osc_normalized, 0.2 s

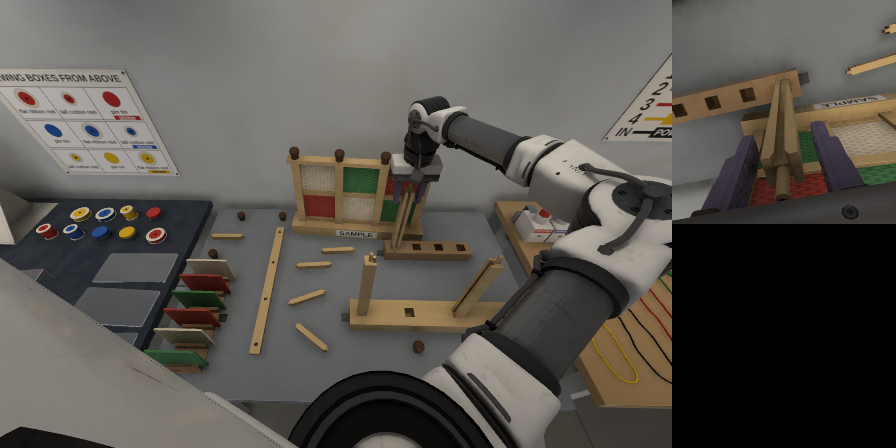R 797 98 969, 0 0 -100, -42 91 0, 46. Base. Head 26 48. Camera 241 34 1454, 60 29 -74, 44 -90 0

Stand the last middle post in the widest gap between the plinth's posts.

[0.000, 0.000, 0.000, 0.000, 0.000, 0.000, 0.89, 0.000, 0.000, 0.000, 0.000, 0.000]
